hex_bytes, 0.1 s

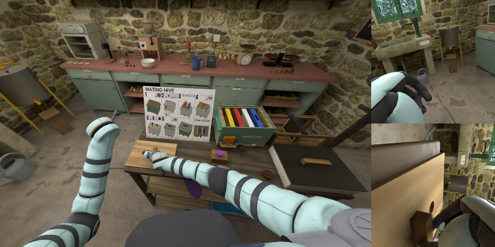R -194 666 414, 9 71 70, -99 0 12, 6, tips 13 26 104, 15 52 105, 5 36 60. L -354 433 385, -1 82 57, 99 6 -8, 23, tips 14 -14 91, 14 -64 91, 5 -36 62. Base. Head -6 45. Camera 1567, 0 71 71, 100 0 0

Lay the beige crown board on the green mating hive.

800800800800800800FFF8008008008008008008008007ED800800800800800800B52800800800800800800800800800800800800800800
